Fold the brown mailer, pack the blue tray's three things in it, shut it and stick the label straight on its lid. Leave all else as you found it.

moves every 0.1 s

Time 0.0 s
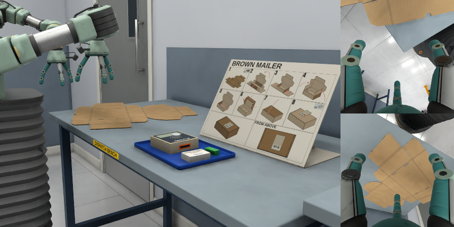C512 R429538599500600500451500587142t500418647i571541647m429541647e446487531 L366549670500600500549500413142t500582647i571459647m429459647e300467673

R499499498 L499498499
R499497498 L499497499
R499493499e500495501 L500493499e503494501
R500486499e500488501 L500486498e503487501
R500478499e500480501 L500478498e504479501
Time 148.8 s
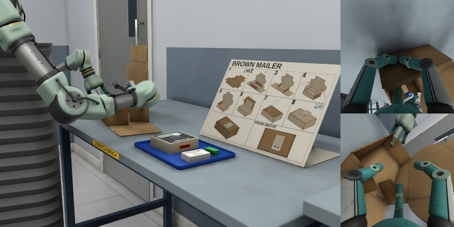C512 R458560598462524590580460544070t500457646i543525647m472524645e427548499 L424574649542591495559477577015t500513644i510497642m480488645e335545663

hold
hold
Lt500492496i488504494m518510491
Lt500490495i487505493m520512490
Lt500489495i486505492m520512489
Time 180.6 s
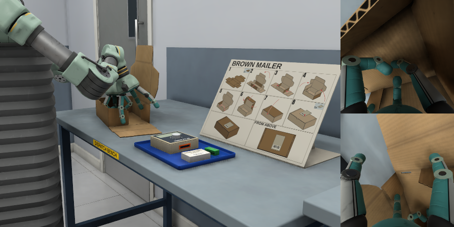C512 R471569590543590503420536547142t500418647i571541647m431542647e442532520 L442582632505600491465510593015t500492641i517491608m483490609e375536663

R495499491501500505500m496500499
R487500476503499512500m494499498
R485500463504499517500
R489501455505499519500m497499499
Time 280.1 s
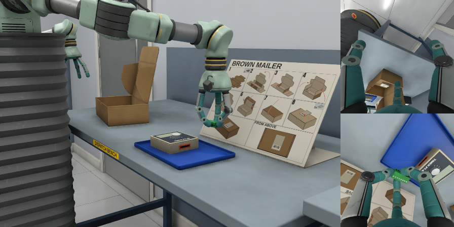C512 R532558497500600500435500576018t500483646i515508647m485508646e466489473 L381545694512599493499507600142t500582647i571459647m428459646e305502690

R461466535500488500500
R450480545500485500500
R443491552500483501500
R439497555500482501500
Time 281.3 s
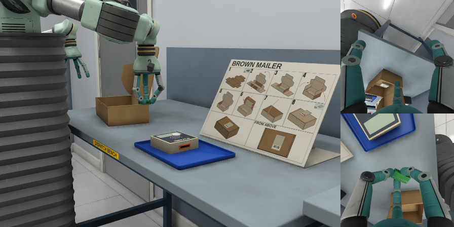C512 R479551547501600499404501529018t500483646i515508647m485508646e467491476 L381545694512599493499507600142t500582647i571459647m428459646e305502690

R440499556501481501500
R440499557500481501500
R440499557500481501500
R440499556500481500500
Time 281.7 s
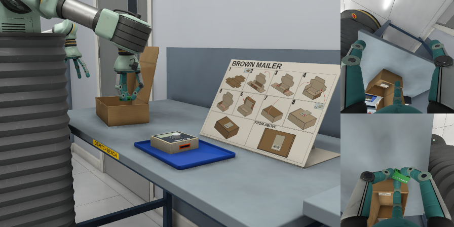C512 R460552566500600500400500508018t500483646i515508647m485508646e473497494 L381545694512599493499507600142t500582647i571459647m428459646e305502690

R440498556500481500500
R440498556501481500500e505514584
R446498559501480501500e498512587
R456499564500479501500i483495492e492512586
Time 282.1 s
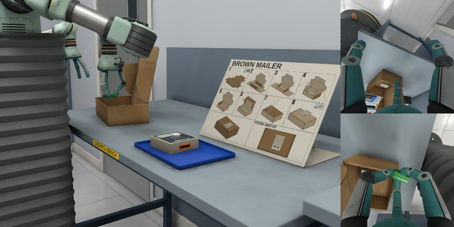C512 R442552584500600500401500487018t500483646i515508647m485508646e476502520 L381545694512599493499507600142t500582647i571459647m428459646e305502690

R476499568500479500500e488509578
R501499570500479500500e485509564
R515498558501483500500e486507545
R515498536
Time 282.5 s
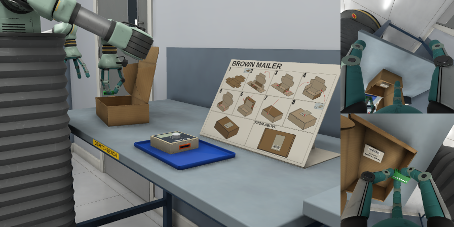C512 R441551606500600499406499466018t500484646i515509647m485508647e472504542 L381545694512599493499507600142t500582647i571459647m428459646e305502691

R509498515501495500500
hold
hold
R500499499
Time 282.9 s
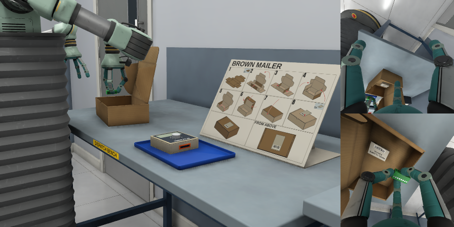C512 R442551608500600500407500463018t500484646i515509647m485508647e471505545 L381545694512599493499507600142t500582647i571459647m428459646e305502690

hold
R501506499
R504518497
R505531496
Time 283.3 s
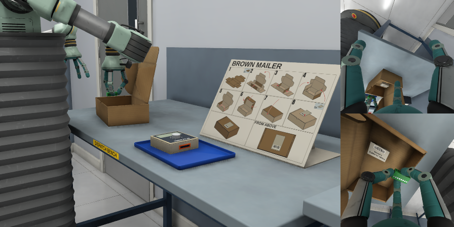C512 R443555608500600500407500463018t500484646i515509647m485508647e471506544 L381545694512599493499507600142t500582647i571459647m428459646e305502690

R505540496
R502544497e478539490
R501546498e475539491
R499543499t500507497m516496493e475536493
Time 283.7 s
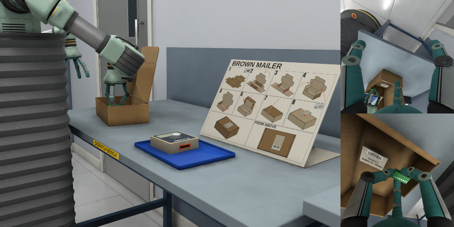C512 R444569607499600500407499463018t500484646i515509647m485508647e465517541 L381545694512599493499507600142t500582647i571459647m428459646e305502690

R500537499
R499529498
R500521498
R500514498
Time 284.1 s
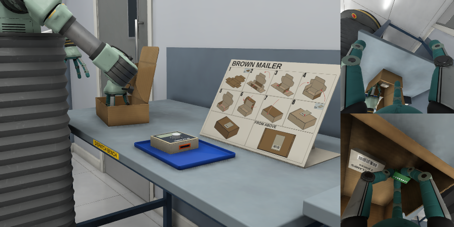C512 R444578607500600500407499463018t500484646i515509647m485509647e459525539 L381545694512599493499507600142t500582647i571459647m428459646e305502691

hold
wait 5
R500499498
hold
hold
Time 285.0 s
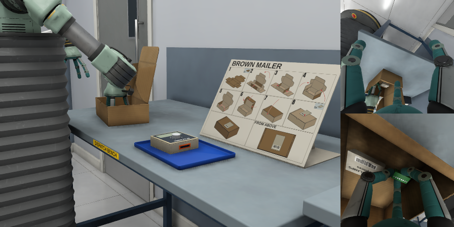C512 R444580607500600500407500463018t500484646i515509647m485509647e458526538 L381545694512599493499507600142t500582647i571459647m428459646e305502691

hold
Rt500505498i487496494m513496494
Rt500502499i495499498m505499498
Rt500499500i501500500m499500500
Rt500498500i502501500m498501500
Rt500496500i502501500m497502500
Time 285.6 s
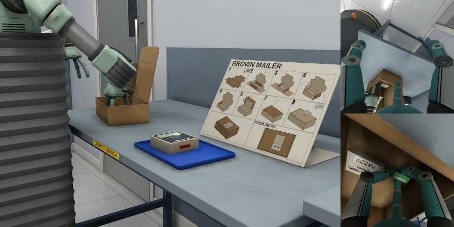C512 R444580607500600500407500463022t500482646i517509647m483509647e458526538 L381545694512599493499507600142t500582647i571459647m428459646e305502691

Rt500496500i503502500m497502500
Rt500493501i506504500m494504500
hold
Rt500496501m497502500
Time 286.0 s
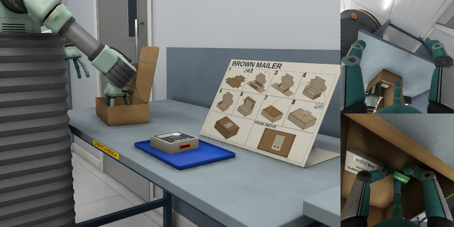C512 R444580607500600500407500463032t500477646i521512647m479512647e458526538 L381545694512599493499507600142t500582647i571459647m428459646e305502691

Rt500497500
hold
hold
R500497499
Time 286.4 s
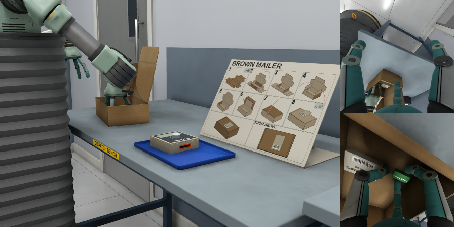C512 R444580607500600500407500463038t500473646i524514647m477513647e458526538 L381545694512599493499507600142t500582647i571459647m428459646e305502691

R500488499
R500475499
R500458499
R499443498
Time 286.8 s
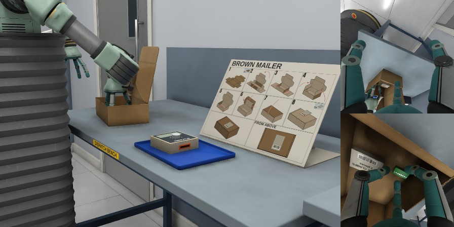C512 R444574607500600500407500463038t500473646i524514647m477513647e461523539 L381545694512599493499507600142t500582647i571459647m428459646e305502691

R499433499e530453514
R499433498e529449515
R500450498e520462511
R500471498
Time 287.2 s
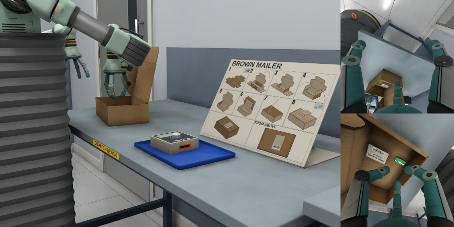C512 R444556607500600501407500463038t500473646i524514647m477513647e470508543 L381545694512599493499507600142t500582647i571459647m428459646e305502691

hold
hold
hold
hold
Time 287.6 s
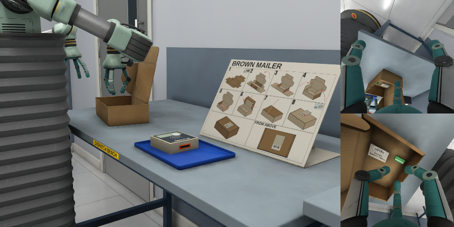C512 R444552607500600500407500463038t500473646i524514647m477513647e471505544 L381545694512599493499507600142t500582647i571459647m428459646e305502691

R491499475500499500500t500496500i503502499m496502499
R484499451500497500500t500488500i510506499m489506499
R487499430500496500500t500480501i517510500m482510500
R497499423500495500500t500475500i522513500m478513500e507502431
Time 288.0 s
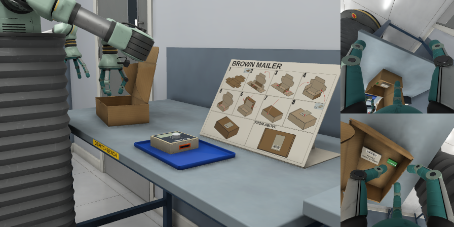C512 R441552596500600500408500461058t500462647i531518647m468518646e474505535 L381545694512599493499507600142t500582647i571459647m428459646e305502691

R516499424500495500500t500473500i524514500m476514500
R532499428500495500500t500472500i525514500m475515500
R545499433499495500500t500476500i523513500m476514500
R552499437499495500500t500486500i516509499m484509499e488491417
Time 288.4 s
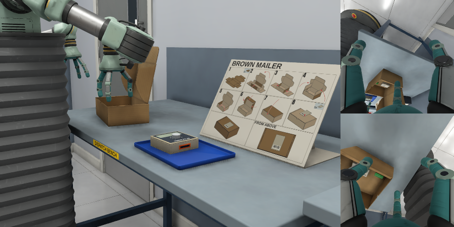C512 R449552573500600500410500456125t500429647i560535648m439535648e474504508 L381545694512599493499507600142t500582647i571459647m428459646e305502690

R555498438499495500500t500492499e484487422
R555498438499496500500t500495499e480486427
R555498437500496499500
R554499437500495499500t500499500
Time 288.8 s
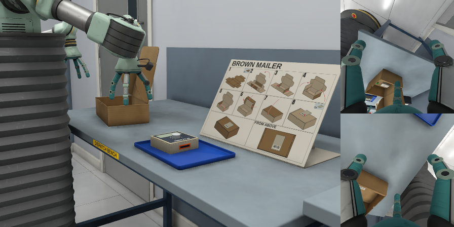C512 R466552554499600500412499452142t500419646i568539647m431539646e468500484 L381545694512599493499507600142t500582647i571459647m428459646e305502690

R554499436500495499500
R553498436500495500500
R553498436500495499500t500501500
R553498437500495499500
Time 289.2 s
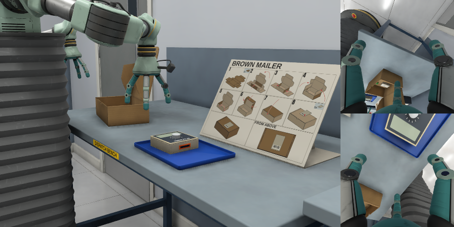C512 R483552534499600500415499448142t500420647i568539646m431540646e461492467 L381545694512599493499507600142t500582647i571459647m428459646e305502690

R551500438500495499500
R548503442500495499500
R536513455
R523523470
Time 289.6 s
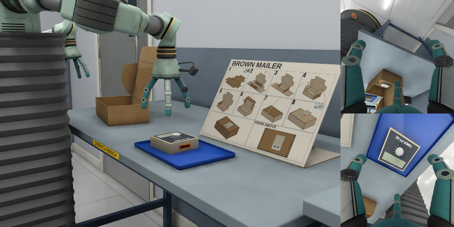C512 R499553516500600501417500444142t500421647i568540646m431540646e457485460 L381545694512599493499507600142t500582647i571459647m428459646e305502690

R511522484
hold
hold
hold
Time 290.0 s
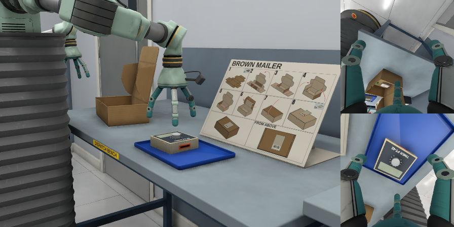C512 R502559512500600500418500443142t500421647i568540646m431540646e456487460 L381545694512599493499507600142t500582647i571459647m428459646e305502690

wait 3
R499499500
hold
R498499501
hold
hold
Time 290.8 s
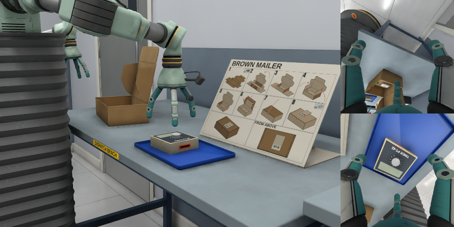C512 R502559512500600500418500443142t500421647i568540646m431540646e456487460 L381545694512599493499507600142t500582647i571459647m428459646e305502690

hold
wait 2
R499501500
R499512501500499500500
R498525502
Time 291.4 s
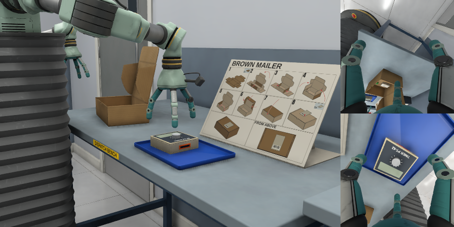C512 R502561513500600500418500443142t500421647i568540646m431540646e456488460 L381545694512599493499507600142t500582647i571459647m428459646e305502690

R498535502
R498538502
R499534500
R499528500
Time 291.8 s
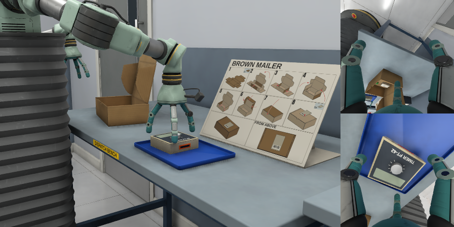C512 R502573513500600500418500442142t500421647i568540646m431540646e456494462 L381545694512599493499507600142t500582647i571459647m428459646e305502690

R499522499
R499518500
R499511500
R499506500
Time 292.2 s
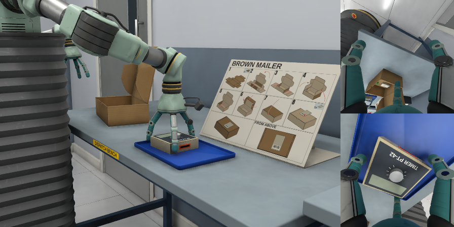C512 R502578513500600500418500442142t500421647i568540646m431540646e455498464 L381545694512599493499507600142t500582647i571459647m428459646e305502690

hold
hold
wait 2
Rt500505500i495497500m505497500
hold
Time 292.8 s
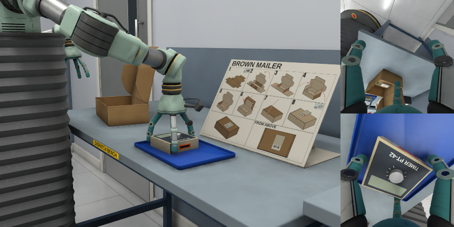C512 R502579513500600500418500442137t500423647i566538647m434538647e455498464 L381545694512599493499507600142t500582647i571459647m428459646e305502690

Rt500505500m505498500
Rt500503500i496498500m504498500
Ri496497500m505498500
Rt500502500i496497500m504497500
Rt500503500i501500500m504497500
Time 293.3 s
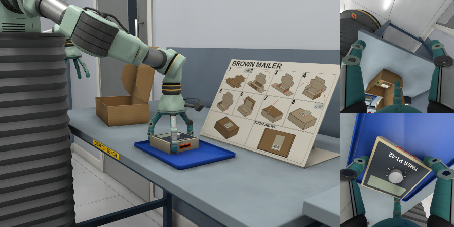C512 R501579513500600500418500442125t500428647i561534646m439535646e455498464 L381545694512599493499507600142t500582647i571459647m428459646e305502690

Rt500504500i501501500m499500500
Rt500504500m500501500
Rt500502500i494498501m505498501
Rt500508502i485492502m515492502
Rt500515502i476487502m524486501
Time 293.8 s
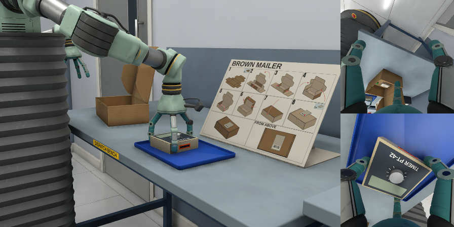C512 R502579513500600500418500442122t500432647i561535647m441534647e455498464 L381545694512599493499507600142t500582647i571459647m428459646e305502690

R499494500t500517502i475486502m526486501
R499485500i475487501e501498499
R499472500
R499457499
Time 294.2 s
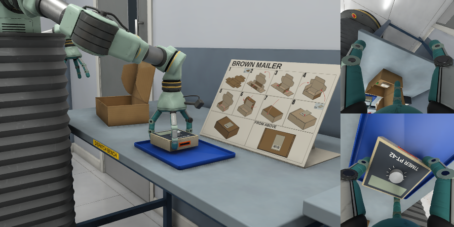C512 R502576513500600500418500442119t500433648i560533647m442532647e455497463 L381545694512599493499507600142t500582647i571459647m428459646e305502690

R498445500
R498438501
R489443511
R475456527500502500500
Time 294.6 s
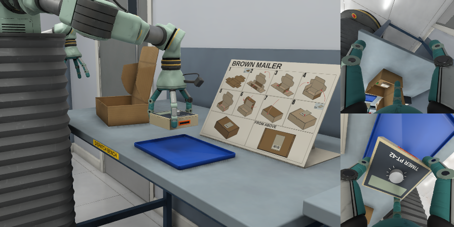C512 R501558514500600500418501442119t500433648i560533647m442533647e456488460 L381545694512599493499507600142t500582647i571459647m428459646e305502691

R462472543
R453484553500504500500
R448492558500504501500
R446496561500504500500
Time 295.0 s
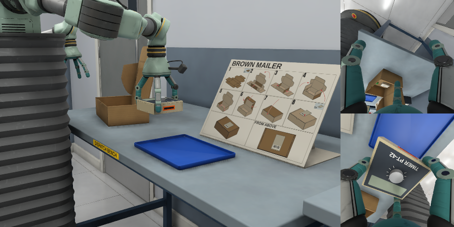C512 R488552529500600500416500445119t500433648i560533647m442533647e459490464 L381545694512599493499507600142t500582647i571459647m428459646e305502691

R446498562500504500500
R445498562500504500500
R445498561500504500500
R444498560500504500500
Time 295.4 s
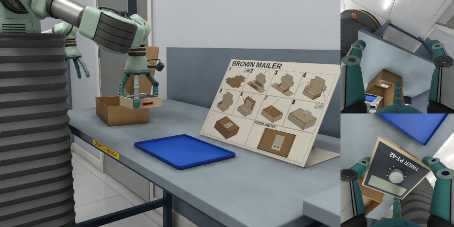C512 R471552549500600500414500449119t500433648i560533647m442533647e466498479 L381545694512599493499507600142t500582647i571459647m428459646e305502691

R444498559501504500500e520521569
R444498559501504500500e518518575
R444498560501504501500e514515582
R445498561500504501500e512510586
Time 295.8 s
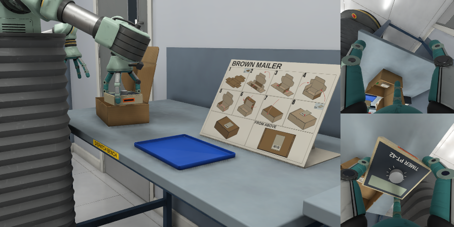C512 R453552568500600500412500452119t500433648i560533647m442533647e473504502 L381545694512599493499507600142t500582647i571459647m428459646e305502691

R451498564500504501500e506506589
R459498568500504500500e500504589
R471498573501505500500e493502585
R484498576501505500500e488501580
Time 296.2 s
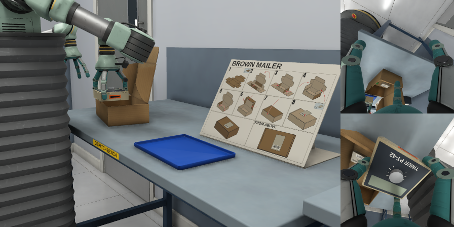C512 R439552590500600499410500456119t500433648i560533647m442533647e474506530 L381545694512599493499507600142t500582647i571459647m428459646e305502690

R494497578501504500500e483501573
R501498579501504500500e479501569
R504497580501504500500e474500567
R505498580501504500500e469500566
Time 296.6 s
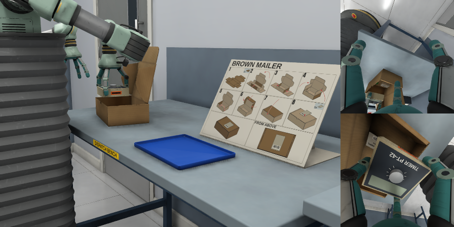C512 R439552616500600499408500461119t500433648i560533647m442533647e468506553 L381545694512599493499507600142t500582647i571459647m428459646e305502691

R504498566501503500500
R503498542
hold
hold
